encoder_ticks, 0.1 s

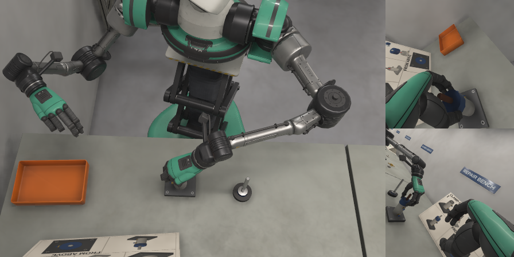R joints 45 29 12 101 87 -92 -36, 529 -230 241, 28 50 -82, 39 72 58, 34, tips 15 23 124, 23 71 125, 7 72 125, -10 40 66, -22 39 60. L joints 97 49 -87 104 95 -56 -7, 517 74 105, -1 -1 -100, -50 87 0, 40, tips 19 -19 124, 23 -75 125, 5 -73 125, -10 -41 57, -22 -41 52. Torso joints 230. Base. Camera 881 223 1163, -44 -13 -89, -31 95 1
2555,2373,2185,3195,3038,1004,1635,34,15,23,124,23,71,125,7,72,125,-10,40,66,-22,39,60,3152,2606,1061,3227,3124,1415,1972,40,19,-19,124,23,-75,125,5,-73,125,-10,-41,57,-22,-41,52,230,0,0,2048

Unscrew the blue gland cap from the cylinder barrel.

2553,2374,2186,3198,3038,1004,1635,34,15,23,124,23,71,125,7,71,125,-10,41,66,-21,39,59,3196,2613,1013,3325,2892,1390,2417,25,24,-64,105,21,-49,118,5,-52,117,-10,-42,56,-21,-41,51,231,0,0,2048
